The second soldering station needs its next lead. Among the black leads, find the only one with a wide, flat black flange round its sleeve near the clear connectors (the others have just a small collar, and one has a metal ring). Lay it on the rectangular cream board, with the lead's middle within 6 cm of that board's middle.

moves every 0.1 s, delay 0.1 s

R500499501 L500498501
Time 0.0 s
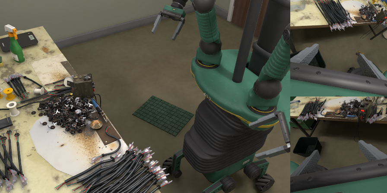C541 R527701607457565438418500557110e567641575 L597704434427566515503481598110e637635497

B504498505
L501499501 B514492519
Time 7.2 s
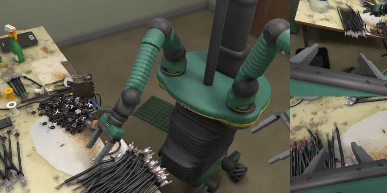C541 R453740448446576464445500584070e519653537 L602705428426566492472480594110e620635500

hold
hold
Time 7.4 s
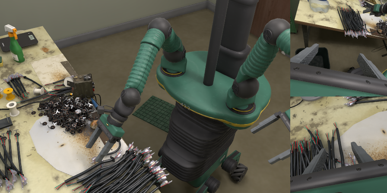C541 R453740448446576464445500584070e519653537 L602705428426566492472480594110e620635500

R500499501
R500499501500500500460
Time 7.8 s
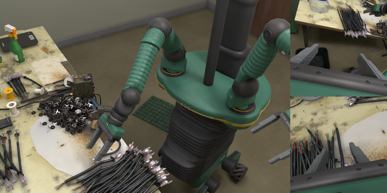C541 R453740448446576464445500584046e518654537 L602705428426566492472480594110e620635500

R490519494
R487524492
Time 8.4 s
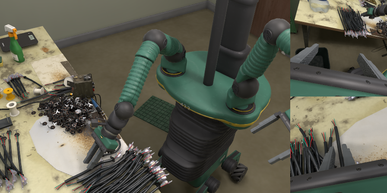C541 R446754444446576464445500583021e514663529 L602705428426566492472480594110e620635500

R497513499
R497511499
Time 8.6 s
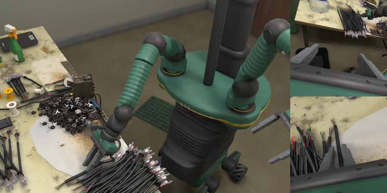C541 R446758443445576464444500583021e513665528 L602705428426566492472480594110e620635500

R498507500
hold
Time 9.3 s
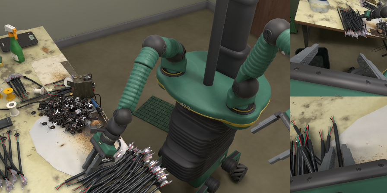C541 R445760443445575464444500583013e513666527 L602705428426566492472480594110e620635500

hold
hold
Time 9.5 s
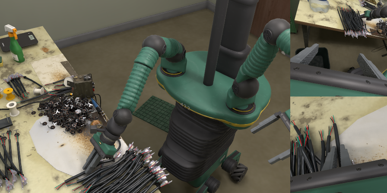C541 R445760443445575464444500583011e513666527 L602705428426566492472480594110e620635500

R500492502
R500484502
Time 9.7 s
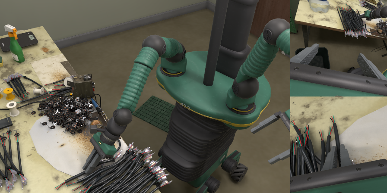C541 R445759443445575464444500583011e513666527 L602705428426566492472480594110e620635500

R500476501
R501471501
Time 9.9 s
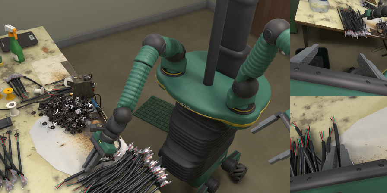C541 R445757443445575464444500583011e513665528 L602705428426566492472480594110e620635500

R500462501
R500453502
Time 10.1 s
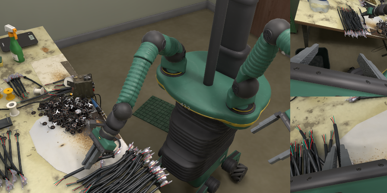C541 R445749443445575464444500583011e512661532 L602705428426566492472480594110e620635500

R498448508500501500500
R494448515500502500500e502481519
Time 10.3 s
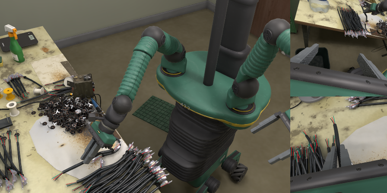C541 R445741443445575464444500583011e512659534 L602705428426566492472480594110e620635500

R488455527500504499500e503481521
R483464538501506499500e502481524
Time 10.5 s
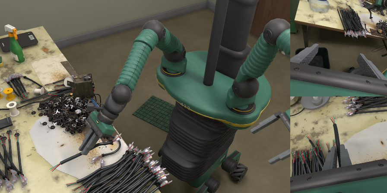C541 R444730446445575464445500584011e513654538 L602705428426566492472480594110e620635500

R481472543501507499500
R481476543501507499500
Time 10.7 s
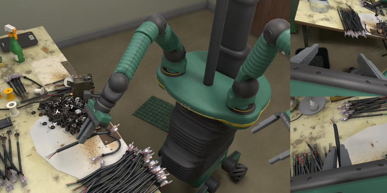C541 R440721456443576467450500587011e514648547 L602705428426566492472480594110e620635500

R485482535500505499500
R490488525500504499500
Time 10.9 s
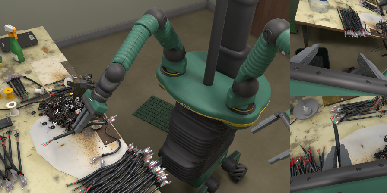C541 R436717464443576470454500589007e514645551 L602705428426566492472480594110e620635500

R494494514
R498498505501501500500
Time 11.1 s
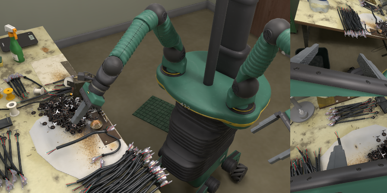C541 R435715468442576471456501590000e514644553 L602704428426566492472480594110e620635500

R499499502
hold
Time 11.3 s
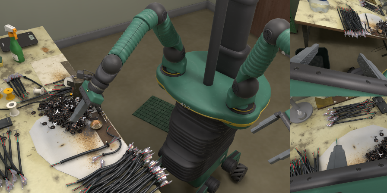C541 R434715469442577472456500590000e514644553 L602705428426566492472480594110e620635500

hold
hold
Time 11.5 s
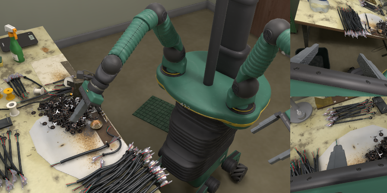C541 R434715469442577472456500590000e514644553 L602705428426566492472480594110e620635500

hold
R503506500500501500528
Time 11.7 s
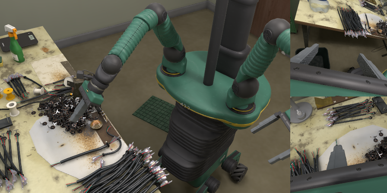C541 R434715469442577472456500590000e514644553 L602705428426566492472480594110e620635500

R505514500
R508522499500502500500
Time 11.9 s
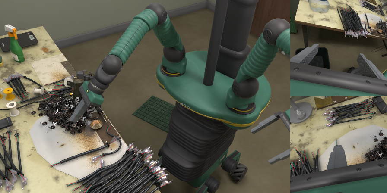C541 R435717469442577473457500590010e514645552 L602705428426566492472480594110e620635500

R510530499499504500500
R512537498499505500500
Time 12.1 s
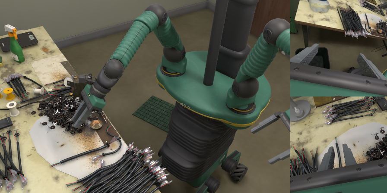C541 R436721468442577473458500591028e515645551 L602705428426566492472480594110e620635500

R513542498500505500500
R511541498500504500500
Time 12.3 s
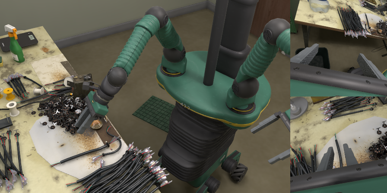C541 R439731467441577476462500593028e516648545 L602705428426566492472480594110e620635500

R508537498500503500500
R504533499500502500500
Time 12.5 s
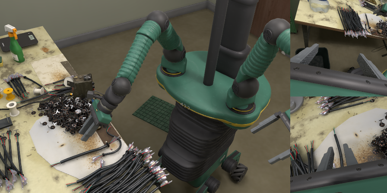C541 R441738467440577477464500593028e516649543 L602705428426566492472480594110e620635500

R499529499
R496524499
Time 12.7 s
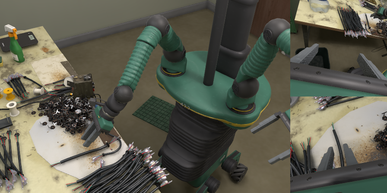C541 R442746466440577478466500594028e516652539 L602705428426566492472480594110e620635500

R496520499
R497516500
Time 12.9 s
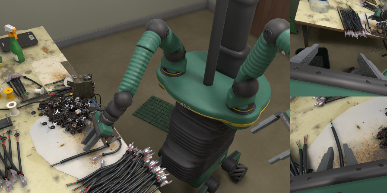C541 R441753466440577478466500594028e515656535 L602705428426566492472480594110e620635500

R498513500
R498511500
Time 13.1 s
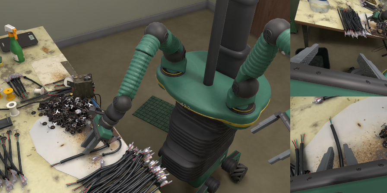C541 R440756465440577478466500594028e515658534 L602705428426566492472480594110e620635500

R498509501
R498505501
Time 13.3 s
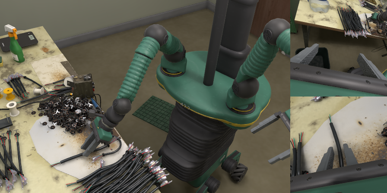C541 R440759465440577478466500594028e515659532 L602705428426566492472480594110e620635500

hold
hold
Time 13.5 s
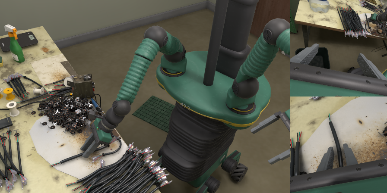C541 R439760465440577478466500594028e515659532 L602705428426566492472480594110e620635500

R500498501499500500472
hold
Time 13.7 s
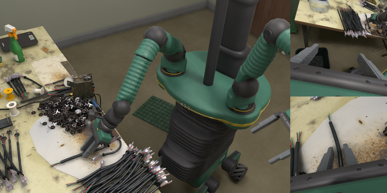C541 R439760465440577478466500594028e515659532 L602705428426566492472480594110e620635500

R501498501500500500500
hold
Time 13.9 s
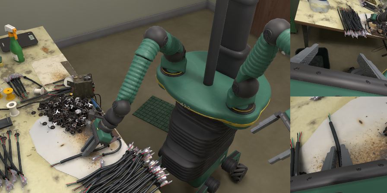C541 R439760465440577478466500594012e515659532 L602705428426566492472480594110e620635500

R500497502
R499491502
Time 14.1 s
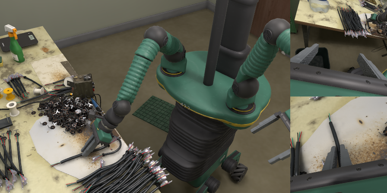C541 R440760465440577478466500594011e515659532 L602705428426566492472480594110e620635500

R500484501
R500478501
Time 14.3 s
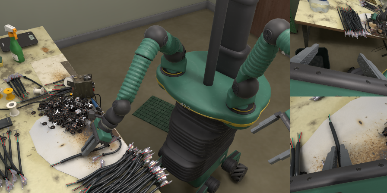C541 R439758465440577478466500594011e515658534 L602705428426566492472480594110e620635500

R500472501
R500464502
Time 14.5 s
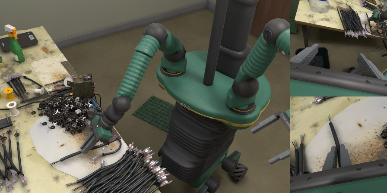C541 R440753465440577478466500594011e514655536 L602705428426566492472480594110e620635500

R500455502e503485516
R497450506
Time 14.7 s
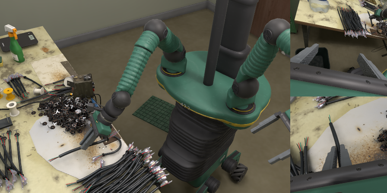C541 R439745465439576478466500594011e515652540 L602705428426566492472480594110e620635500

R495450512
R489455522500503500500
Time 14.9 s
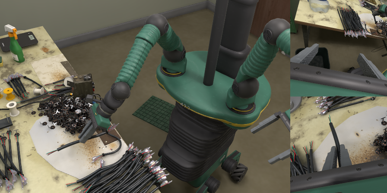C541 R439737466440577478466500594011e516650542 L602705428426566492472480594110e620635500

R485461531500505499500
R484468536501506499500
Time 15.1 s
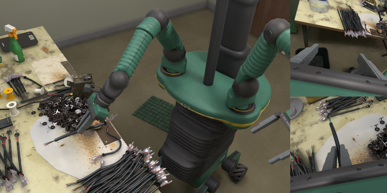C541 R437725472439577479468500595011e516645550 L602705428426566492472480594110e620635500

R484475536501505499500
R487482528500504499500
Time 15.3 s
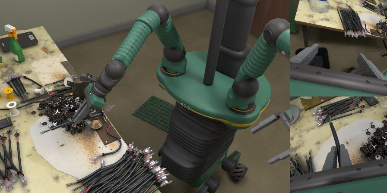C541 R433719479439577482472500596011e517642555 L602705428426566492472480594110e620635500

R491488520
R496494511
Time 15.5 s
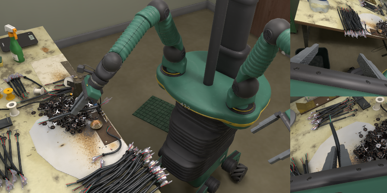C541 R431716485439578483474501597011e517641558 L602704428426566492472480594110e620635500

hold
hold
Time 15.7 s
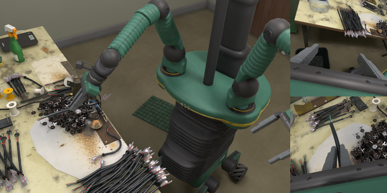C541 R430715486439578483474501597011e517641558 L602705428426566492472480594110e620635500

hold
hold
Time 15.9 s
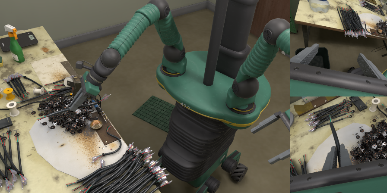C541 R430715486439578484475500597011e517641558 L602705428426566492472480594110e620635500

R495498510500502500500
R490497521500504500500
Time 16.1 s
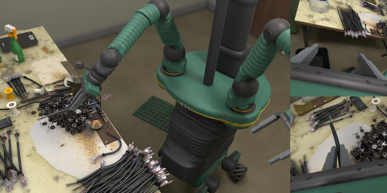C541 R430715487439578484475500597011e517641558 L602705428426566492472480594110e620635500

R485496534500505499500
R481496545500507499500
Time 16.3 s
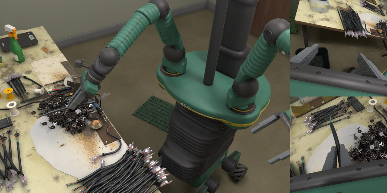C541 R428715490439578485477500597011e517640559 L602705427426566492472480594110e620635500

R479495550500508500500
R478496552500508500500
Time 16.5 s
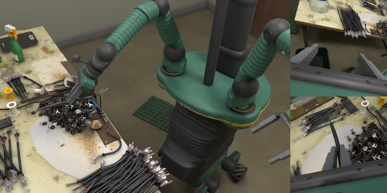C541 R424714499439578488482500598011e517639563 L602705428426566492472480594110e620635500

R477496552501508499500
R477495552501508499500
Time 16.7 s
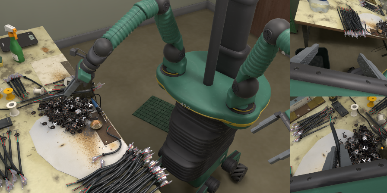C541 R419713513438578493489501599011e518638568 L602705428426566492472480594110e620635500

R478496552500509499500
R479497553500509500500
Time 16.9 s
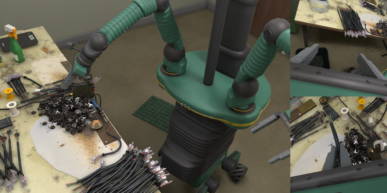C541 R414713524438579497495500600011e517637570 L602705428426566492472480594110e620635500

R479497553500508500500
R479498553500508500500
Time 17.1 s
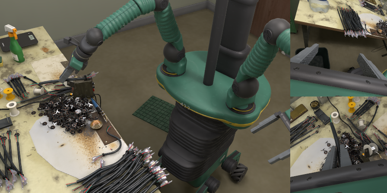C541 R409712535438579501502500600011e517637572 L602705428426566492472480594110e620635500

R479498552501508500500
R480499553501508501500
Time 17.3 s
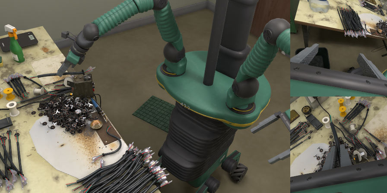C541 R405712546439579504507500600011e515637574 L602705428426566492472480594110e620635500

R481500553500508501500
R482501553500508501500
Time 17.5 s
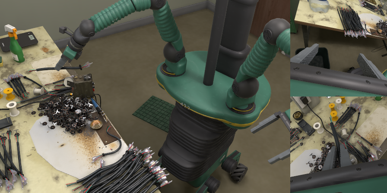C541 R402712555439579508512500599011e515637575 L602705428426566492472480594110e620635500

R482501554501508501500
R482502553501507501500e487504516
